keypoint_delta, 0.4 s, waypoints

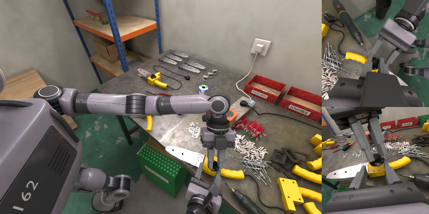R 128 545 213, 41 33 85, 90 1 -44, 50. L 143 501 220, -3 87 -50, -100 -1 5, 21. Camera 1341, -6 70 71, 100 8 0

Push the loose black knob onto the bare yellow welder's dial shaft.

R500500500509502495491501505 L501511517520500499479499501
